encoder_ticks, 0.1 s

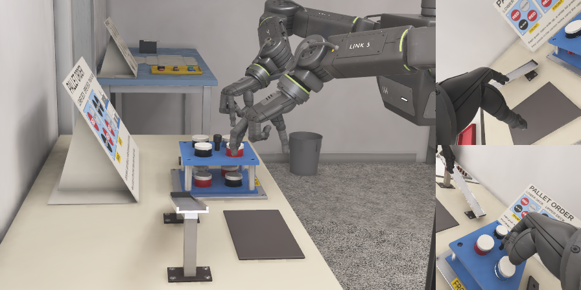R joints 102 37 -109 122 40 -54 92, 506 -12 155, 15 23 -96, 93 29 22, 0, tips 17 37 67, 15 40 104, 5 37 62, -8 34 55, -19 33 51. L joints 122 67 -125 125 63 -60 67, 491 255 166, 0 -1 -100, -100 0 0, 81, tips 13 10 103, 20 -88 105, 5 -89 105, -8 -34 55, -18 -33 50. Torso joints 723. Camera 705 1355 476, -12 -96 -26, -99 11 3
3205,2465,807,3433,2500,1438,3100,0,17,37,67,15,40,104,5,37,62,-8,34,55,-19,33,51,3436,2808,628,3476,2759,1366,2810,81,13,10,103,20,-88,105,5,-89,105,-8,-34,55,-18,-33,50,723

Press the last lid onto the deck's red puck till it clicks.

3166,2401,813,3405,2457,1410,3143,0,17,38,68,14,40,105,5,37,62,-8,34,55,-19,33,50,3405,2838,668,3471,2762,1352,2772,81,13,10,104,20,-89,105,5,-89,105,-8,-34,55,-18,-33,49,723
